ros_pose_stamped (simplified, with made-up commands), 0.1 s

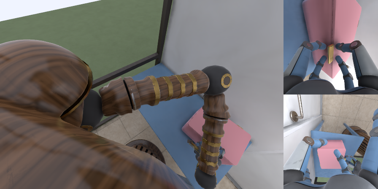R 464 -646 1138, 2 9 -100, -52 85 6, 38, tips 0 -29 179, 146 0 157, 0 29 179, -146 0 157. L 401 -279 944, 76 -17 -63, 59 60 54, 50, tips 0 35 179, 35 0 179, 0 -35 179, -36 2 179. Base. Head 35 58. Camera 89 34 1685, 43 31 -85, 57 -82 0
right_pose: {position: {x: 0.4636, y: -0.6461, z: 1.1380}, orientation: {x: -0.272, y: 0.961, z: 0.039, w: 0.022}}
right_gripper: {position: 0.0385}
right_thumb: {thumb_x: 0.0000, thumb_y: -0.0289, thumb_z: 0.1788}
right_index: {index_x: 0.1457, index_y: 0.0000, index_z: 0.1573}
right_middle: {middle_x: -0.0002, middle_y: 0.0292, middle_z: 0.1786}
right_ring: {ring_x: -0.1463, ring_y: 0.0002, ring_z: 0.1572}
left_pose: {position: {x: 0.4013, y: -0.2786, z: 0.9442}, orientation: {x: 0.434, y: 0.792, z: 0.117, w: 0.413}}
left_gripper: {position: 0.0504}
left_thumb: {thumb_x: 0.0000, thumb_y: 0.0353, thumb_z: 0.1790}
left_index: {index_x: 0.0349, index_y: 0.0000, index_z: 0.1791}
left_middle: {middle_x: 0.0003, middle_y: -0.0347, middle_z: 0.1792}
left_ring: {ring_x: -0.0362, ring_y: 0.0021, ring_z: 0.1789}
base: {forward: 0.0000, left: 0.0000, turn_left: 0.000}
head: {pan: 0.612, tilt: 1.012}

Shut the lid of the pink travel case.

right_pose: {position: {x: 0.4639, y: -0.6462, z: 1.1381}, orientation: {x: -0.272, y: 0.961, z: 0.040, w: 0.022}}
right_gripper: {position: 0.0389}
right_thumb: {thumb_x: 0.0000, thumb_y: -0.0292, thumb_z: 0.1790}
right_index: {index_x: 0.1458, index_y: 0.0000, index_z: 0.1572}
right_middle: {middle_x: -0.0003, middle_y: 0.0293, middle_z: 0.1785}
right_ring: {ring_x: -0.1464, ring_y: 0.0002, ring_z: 0.1577}
left_pose: {position: {x: 0.4008, y: -0.2776, z: 0.9426}, orientation: {x: 0.439, y: 0.795, z: 0.116, w: 0.403}}
left_gripper: {position: 0.0639}
left_thumb: {thumb_x: 0.0000, thumb_y: 0.0428, thumb_z: 0.1789}
left_index: {index_x: 0.0419, index_y: 0.0000, index_z: 0.1791}
left_middle: {middle_x: 0.0003, middle_y: -0.0417, middle_z: 0.1792}
left_ring: {ring_x: -0.0387, ring_y: -0.0078, ring_z: 0.1779}
head: {pan: 0.611, tilt: 1.012}
